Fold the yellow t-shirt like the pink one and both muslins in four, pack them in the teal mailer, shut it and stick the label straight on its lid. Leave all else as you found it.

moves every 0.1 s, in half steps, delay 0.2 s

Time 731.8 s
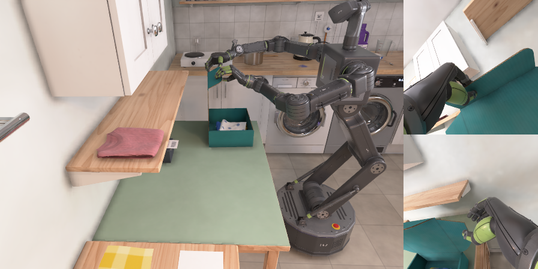C530 R513617650469555422405482526032t515523624i521570625m504570625r488570621l472572609e624594703 L517604582404528502528596500000t515464624i521449626m505448624r488449622l473441609e598615509

Lt501496499i500502499r500502499
Lt500499500i500499500m500499500r500501500
Lt500502500i500498500m500498500r500498500l500498500
L501498498500500500500t500504500i500496500m500496500r500495500l500495500
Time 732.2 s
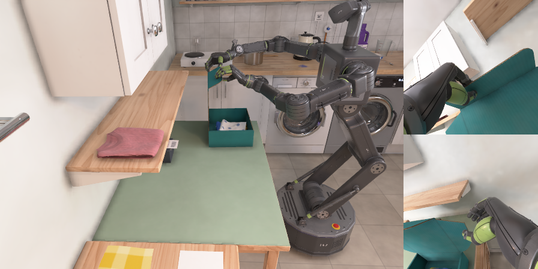C530 R513617650469555422405482526032t515523624i521570625m504570625r488570621l472572609e624594703 L517603582404528502528596500000t515464624i521449626m505448625r487449622l473441609e598615509

Lt500511500i500485500m500489501r500489500l500489500
Lt500513500i500484501m500487501r501486500l500488500
Lt500508500i500487500m500488501r501490499l500493500
Lr500492500l500497500
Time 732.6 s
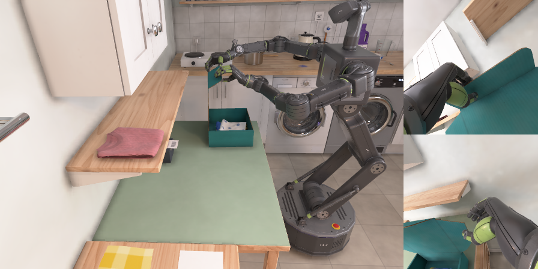C530 R513617650469555422405482526032t515523624i521570625m504570625r488570621l472572609e624594703 L517603583404528502528596500017t515471624i521439626m505440625r487440622l473433609e598615509

L503498497i500498499
hold
Lr500499500
Lm499499499
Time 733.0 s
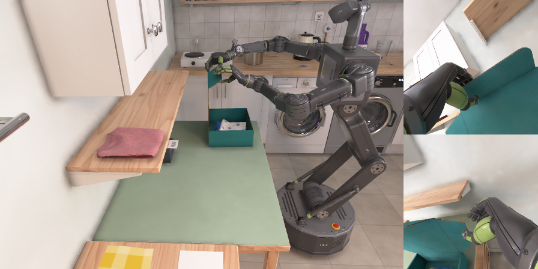C530 R513617650469555422405482526032t515523624i521570625m504570625r488570621l472572609e624594703 L517604582404528502528596500031t515477624i521430625m504431626r488430622l472428609e598615509

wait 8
L512492497499500498500
L522488496499500496500
L528484497499502496500
L529484498501502496500
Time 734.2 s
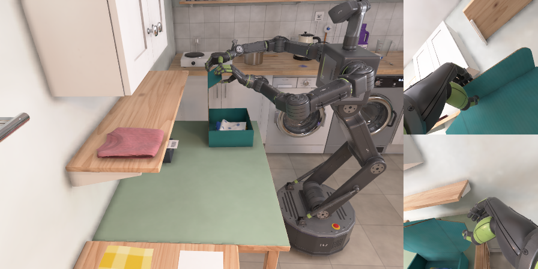C530 R513617650469555422405482526032t515523624i521570625m504570625r488570621l472572609e624594703 L518603582404529501529596500032t515477624i521430625m504430625r488429622l472428609e598615509

L526484497501500496500e499488496
L526486497499500496500
L526486497499500496500
L524486498
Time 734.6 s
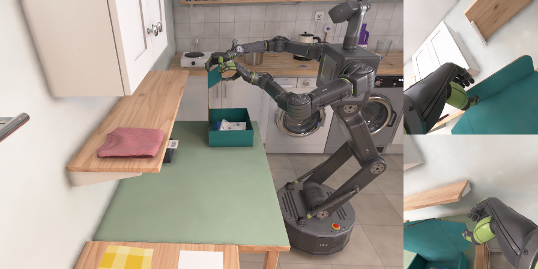C530 R513617650469555422405482526032t515523624i521570625m504570625r488570621l472572609e624594703 L523601582405532502532595500032t515477624i521430625m504430625r488429622l472428609e599613506

L516490498499500498500
hold
hold
hold
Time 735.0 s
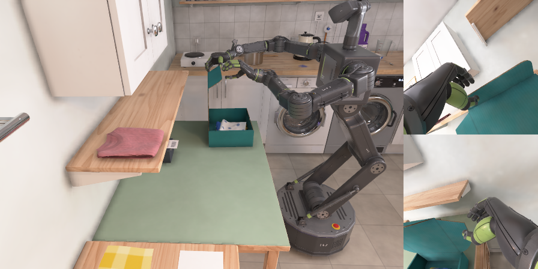C530 R513617650469555422405482526032t515523624i521570625m504570625r488570621l472572609e624594703 L528598582406534502534594499032t515477624i521430625m504430625r488429622l472428609e599612505

L501496475510504491500
L503496451520508482500
L504496439523510479500e527490439
L504498439521510480500e529486440
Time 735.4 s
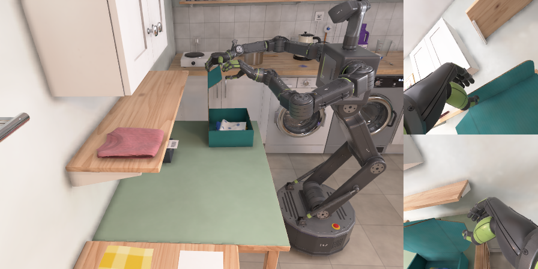C530 R512617650469555422405482526032t515523624i521570625m504570625r488570621l472572609e624594703 L527598579408538505538592502032t515477624i521430625m504430625r488429622l472428609e600612503

L503496441521510480500e531488446
L501498444521510480500e535490445
L501498444521510480500
L501498444521510480500
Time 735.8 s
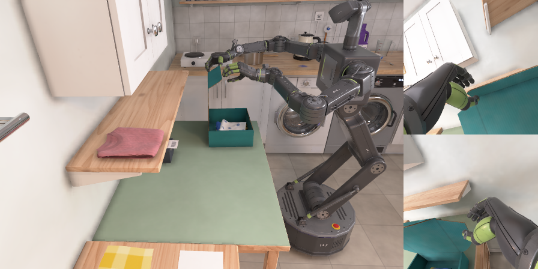C530 R513617649469555422405482526032t515523624i521570625m504570625r488570621l472572609e624594703 L528599567416550520553584513032t515477624i521430625m504430625r488429622l472428609e606610490

L499504444520510480500
L496510445520510482500
L490516449518508483500
L484518450518508483500
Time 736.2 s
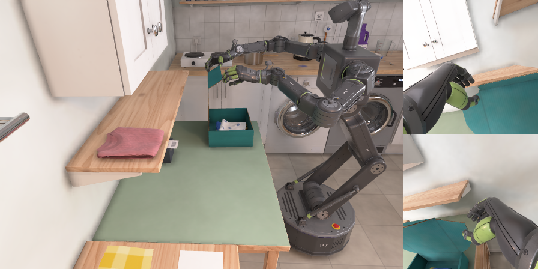C530 R513617649469555422405482526032t515523624i521570625m504570625r488570621l472572609e624594703 L528600556426558534566572521032t515477624i521430625m504430625r488429622l472428609e615608479

L483520451516508483500e528488474
L484522450516508483500e527486476
L487522452516508483500e522486482
L485520452518508483500
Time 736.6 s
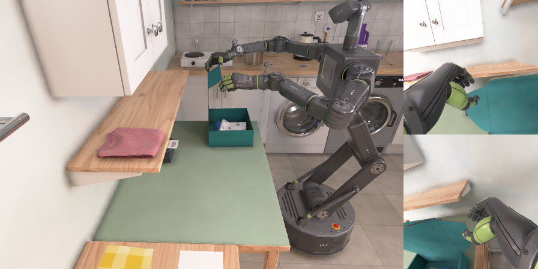C530 R513617649469555422405482526032t515523624i521570625m504570625r488570621l472572609e624594703 L525605546436561547576560525032t515477624i521430625m504430625r488429622l472428609e622606472

L484520450518508483500
L484522450516508483500
L482522457516508483500
L478522465518508483500
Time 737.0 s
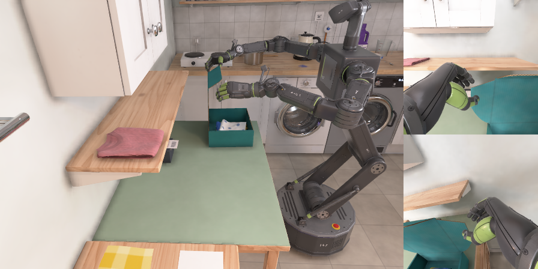C530 R513617649469555422405482526032t515523624i521570625m504570625r488570621l472572609e624594703 L521610536448562559585546527032t515477624i521430625m504430625r488429622l472428609e627603468

L470518479518508483500
L461514492518508483500
L454514500520508482500
L453516502520510480500
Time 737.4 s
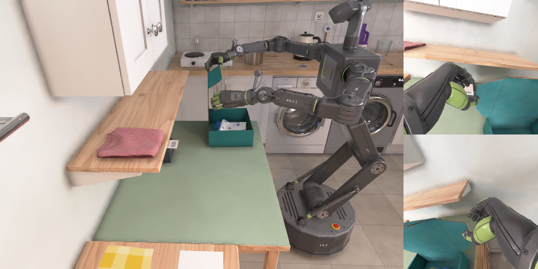C530 R513617649469555422405482526032t515523624i521570625m504570625r488570621l472572609e624594703 L515614530460559570591531526032t515477624i521430625m504430625r488429622l472428609e627599468

L468512505515508486500
hold
L502496501
hold
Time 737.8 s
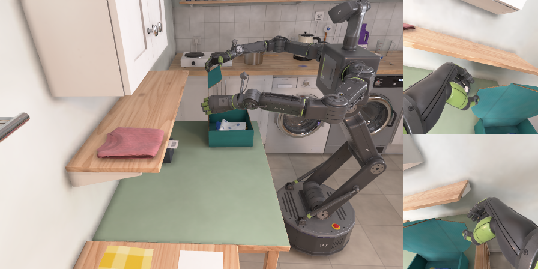C530 R512617649469555422405482526032t515523624i521570625m504570625r488570621l472572609e624594703 L507617531471554579596517523032t515477624i521430625m504430625r488429622l472428609e618602475

L504496501500500500500
hold
hold
Re497516497 Le497500503
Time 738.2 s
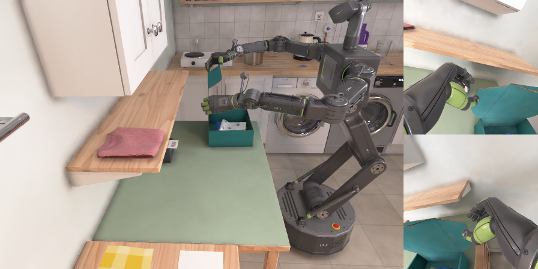C530 R513617649469555422405482526032t515523624i521570625m504570625r488570621l472572609e624594704 L507617531471554579596517524032t515477624i521430625m504430625r488429622l472428609e618602475

R504498499e497530497 Le499500502
Re495536495
Re494536493
R504500501e496540493
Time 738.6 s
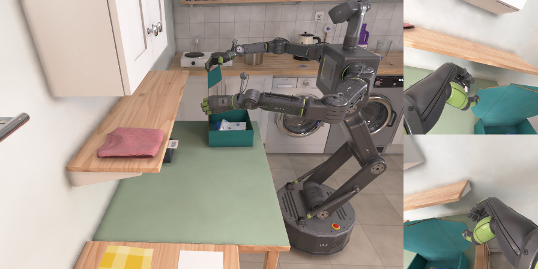C530 R513617649469555422405482526032t515523624i521570625m504570625r488570621l472572609e624597703 L507617531471554579596517524032t515477624i521430625m504430625r488429622l472428609e618602476

R502498501500500500500e495538491
Re495538489
R504498499e494538487
R504500499e494538485
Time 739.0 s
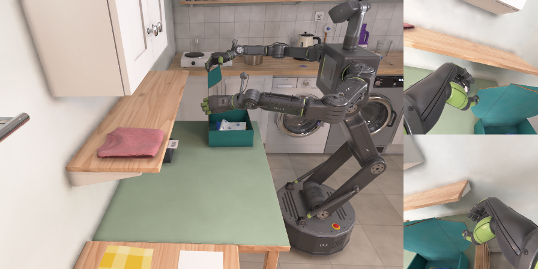C530 R513617649469555422405482526032t515523624i521570625m504570625r488570621l472572609e624605703 L507617531471554579596517524032t515477624i521430625m504430625r488429622l472428609e618602476

Re491538482
hold
hold
R502496501500500500500
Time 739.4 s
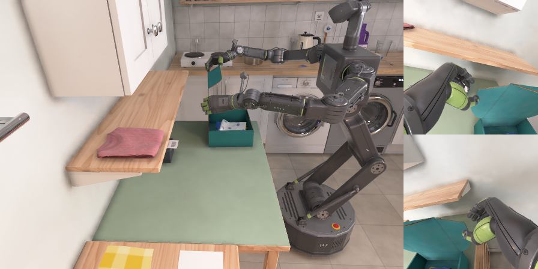C530 R513617649469555422405482526032t515523624i521570625m504570625r488570621l472572609e624613700 L507617531471554579596517524032t515477624i521430625m504430625r488429622l472428609e618601476

R504498501
hold
R502500499 L502500501
R498504492 L500504508
R493508483 L496508518
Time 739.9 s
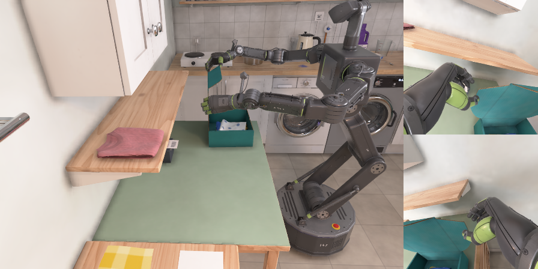C530 R513617649469555422405482526032t515523624i521570625m504570625r488570621l472572609e624613700 L507617531471554579596517524032t515477624i521430625m504430625r488429622l472428609e618601476

R490512480 L494512522
R490514480 L494512522
R493514481 L496512522
R493512481 L498512521
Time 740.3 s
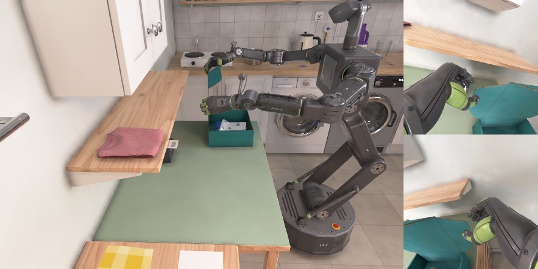C530 R511620646469555422405482526032t515523624i521570625m504570625r488570621l472572609e622614698 L506620534471554579596517523032t515477624i521430625m504430625r488429622l472428609e616602477

R493510481 L496510522
R493510481500498500500 L496510522499498502500
R492512479 L495512520
R493512481 L495510520
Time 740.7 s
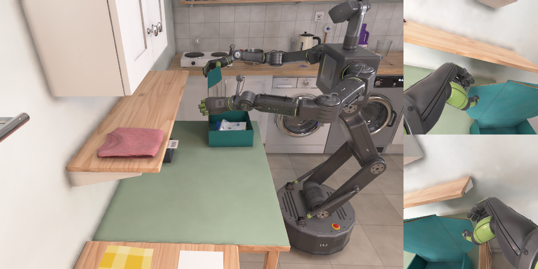C530 R508623642469555422405482525032t515523624i521570625m504570625r488570621l472572609e620616695 L504623539471554579596517524032t515477624i521430625m504430625r488429622l472428609e614603480

R497506488 L499506513
hold
hold
hold
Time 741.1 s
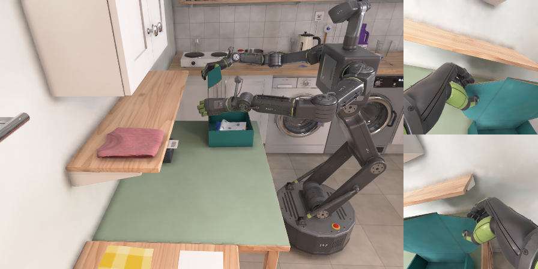C530 R507625639470555422405482525032t515523624i521570625m504570625r488570621l472572609e618617692 L502625542470554578595518524032t515477624i521430625m504430625r488429622l472428609e612604482

hold
hold
R501498502 L503498503
R503496503 L503498503
hold
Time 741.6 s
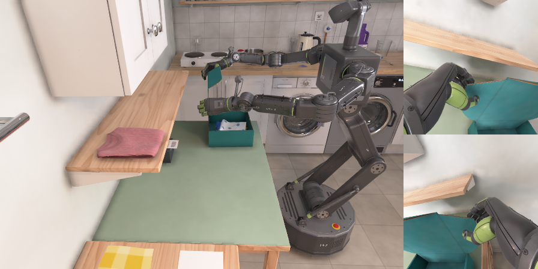C530 R507625639470555422405482525032t515523624i521570625m504570625r488570621l472572609e618617692 L503625542470554578595518524032t515477624i521430625m504430625r488429622l472428609e612603482

hold
hold
R501498498t500505500i500495500m500495500r500496500l500495500 Lt500495500i500505500m500504500r500505500l500505500
R500498494
R502498493t500505500i500495500m500495500r500496500l500495500 Lt500495500i500505500m500504500r500505500l500505500
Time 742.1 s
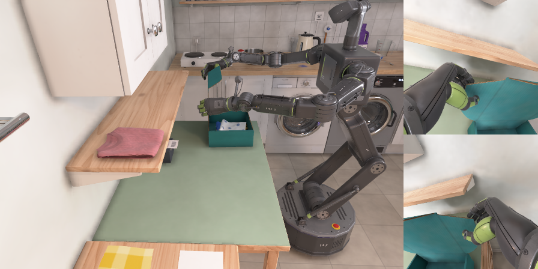C530 R507625639470555422405482525032t515523624i521570625m504570625r488570621l472572609e618617692 L503625542470554578595518524032t515477624i521430625m504430625r488429622l472428609e612603482

R502498493t500504500i500495500m500495500r500496500l500494500 L502498499499500498500t500496500i500505500m500504500r500505500l500505500
Rt500503500i500495500m500495500r500496500l500494500 Lt500496500i500505500m500504500r500505500l500505500
Rt500503500i500495500m500495500r500496500l501494500 Lt500496500i500505500m500504500r500505500l500505500
Rt500504500i500495500m500495500r500496500l501494500 Lt500496500i500505500m500504500r500506500l500505500
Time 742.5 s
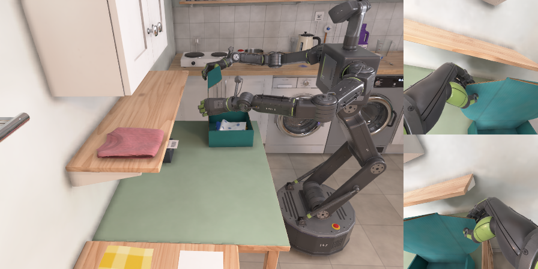C530 R507625638470555422405482525020t515529624i521564625m504564625r488565621l472565610e617617692 L502625542470555578595517524020t515471624i521437625m504435625r488436622l472434609e612603482

Rt500504500i500495500m500495500r500496500l500494500 Lt500495500i500505500m500504500r500506500l500505500
Rt500504500i500494500m500494500r500496500l500494500 Lt500497500i500505500m500504500r500506500l500505500
Rt500504500i500494500m500494500r500496500 Lt500501500i500506500m500504500r500506500l500505500
Rt500504500i500494499m500495499r500496500 Li500505500m500505501l500505500
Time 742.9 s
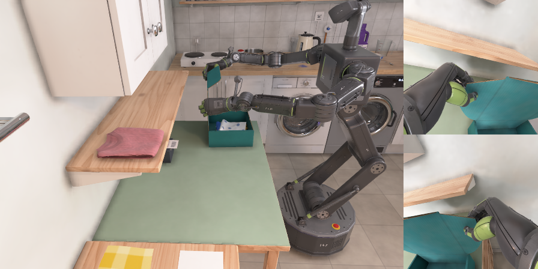C530 R506625638470555422405482525009t515534624i521558626m504557626r488560621l472557610e617617692 L502625542470555578595517524010t515467625i521443626m504440625r488443622l472441609e612603482

Rt500504500i500496499r500496500 Lm500505500
Rt500502499r500491500l500495500 Lm500505500
Rt500506498i500496499m501498499 Lt500493499i500503499m501501499
Rt501509497i499495498m501497499r500499500 Lt501489497i500505498m501501499
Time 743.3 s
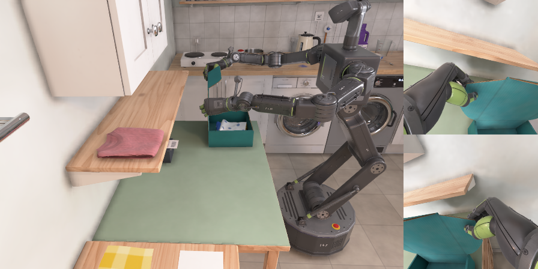C530 R506625638470555422405482525001t515537625i521552626m503552626r488555621l472553610e617617692 L502625542470555578595517524005t515468625i521449626m504446626r488449622l472447609e612603482

Rr501498499 Lt501489497i500505498r500504499l501504500
Rt501510497 Li499505498r500503499
hold
Lr501503499l500501500
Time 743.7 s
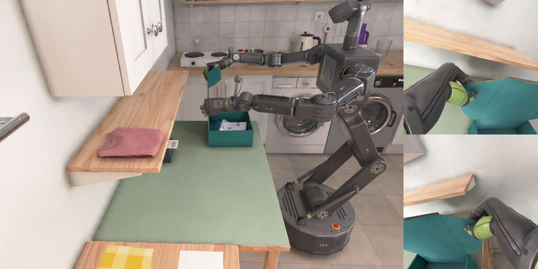C530 R507625638470555422405482524000t515537624i521552625m504551626r487551622l472549610e617617692 L502625542470555578596517524001t515465624i521450625m504448625r487449622l472448609e612603482

hold
hold
R508498500500510500500 L506498500500490500500e499486498
R514498498500516500500 L515498500500484500500e504474491
R518498497500518500500 L521500502500484500500e511480487
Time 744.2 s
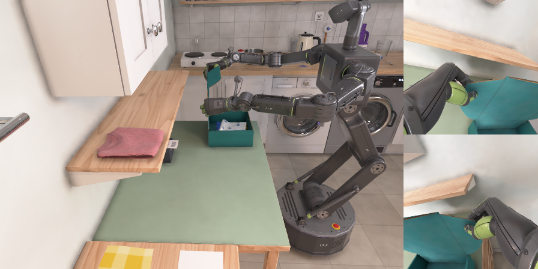C530 R506625638469555422405482525000t516537624i521552625m504552626r487551622l472549610e617617692 L502625542470555578595517525001t515465624i521450625m505448625r488449622l472451609e612603482

R518498497500518500500 L519498503501482502500e506498492
R515498496499518498500 L516498506500482500500e509514494
R514498496498520499500t501508497i500496499r501496498 L514496505502480499500e507526496
R515498494498518499500 L514496507502480499500t500491498r501505498e506528498
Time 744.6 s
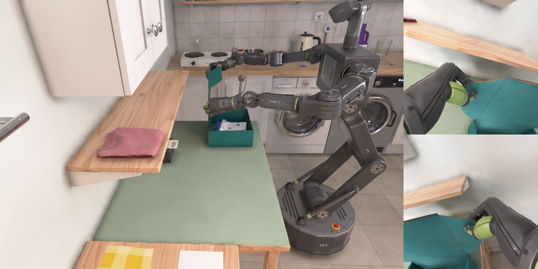C530 R509625638459555427409482538000t515537624i520552625m504552626r487552623l472549610e620617695 L506625542460555573591518537001t515465624i521450625m505448625r487449623l472451609e614600479

R517498493499518496500 L516496506501482498500e499526504
R518498491499518496500 L517496508501482498500e499520504
R518498491497518497500 L517496510501482498500
R518498489497518497500e495508491 L518496512503482497500
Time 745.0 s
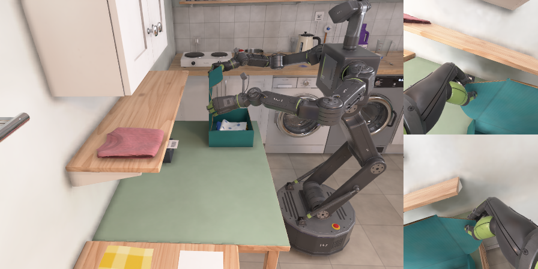C530 R512625637450555433415484550000t515537624i521551625m504552626r488553623l472549610e622620695 L508625542451555567586516549001t514465625i521451625m505448625r487448623l472451609e616605478

R517498487497518495500e492506488 L516496512503482497500
R517498485497518495500i500498499r501494497 L516496514503482495500
R517498485495516495500 L517496516505484495500t502491497r501507496
R517498485492516494500 L517496518507484494500
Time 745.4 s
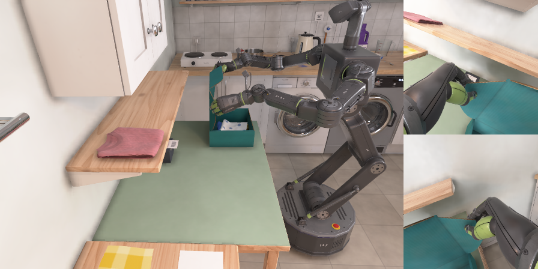C530 R515625636443556440422487562000t515537624i521551625m504552626r488554623l472549610e622623694 L511625543443555561578514561000t514465625i521450625m505448625r487447623l472451609e616607478

R516498483494516493500 L517496518507484496500
R516500483495516495500 L517498518505484495500t503492498m500501499r501505498
R516500483495516495500 L517498518505484495500
R516500483492516494500 L515496519507484496500
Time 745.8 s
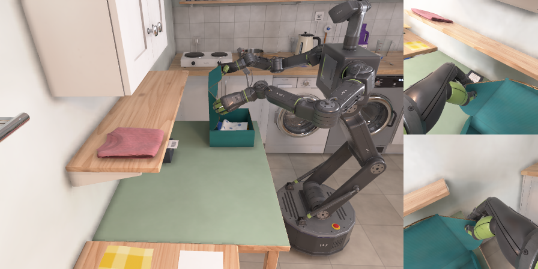C530 R518625635437556445430492571000t515537624i521552625m504552626r488552622l472549610e621625692 L514625545438555555570508571000t514464624i521450625m505448625r487449622l472451609e614609480

R514500482492516494500 L513498519507484496500
R513502480493516496500t502508498i500497499r500497498 L512498522507484496500
R513502480491516496500 L512498522509484495500
R511502480491516496500 L514498521509484495500
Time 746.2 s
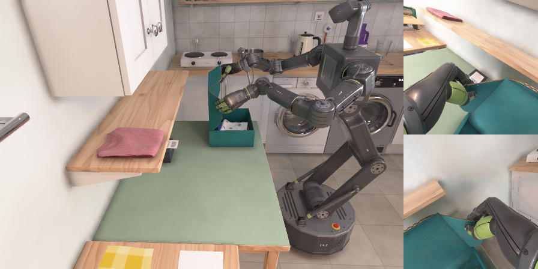C530 R520625632433555451440497580000t515537624i521552625m504552626r488552622l472549610e619627688 L516625547433555550561503579000t515464624i521450625m505448624r488449622l472451609e612610483

R511502480493516496500 L514498521507484496500
R511502480493516496500 L512498522507484496500
R511502478491516496500 L510498522508484498500
R508504477491516496500r500499499 L508498521508484498500
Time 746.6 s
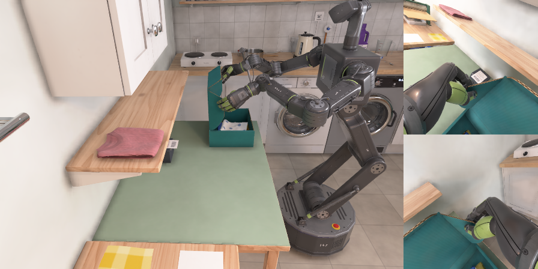C530 R522625629428554457450503587000t516537624i521552625m504552626r488551621l472549610e616629682 L518625550428554544550497586000t515464624i521450625m505448624r488450622l472451609e608612488

R507504479493516498500e483500469 L508498521508484498500e480500532
R507504479493516498500 L508498523508484500500e480502534
R506504478491516498500 L506498523508484500500e482504534
R506504478491516498500 L506498523508484500500r500501499e483506536
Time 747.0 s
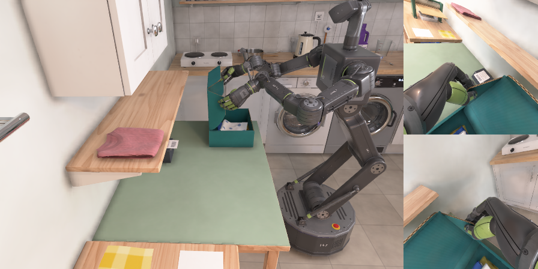C530 R524625626423552463462509592000t516537624i521552625m504552626r487552620l472549610e613630676 L520625554424552538539491592000t515464624i521450625m505448624r488450622l472451609e605613494

R506504478491516498500 L506496523508484500500e483502536
R504504478493516498500r501500500 L504498522508484498500
R502504479493514498500 L504498522506484498500
R502504479493514498500 L502498522506484500500
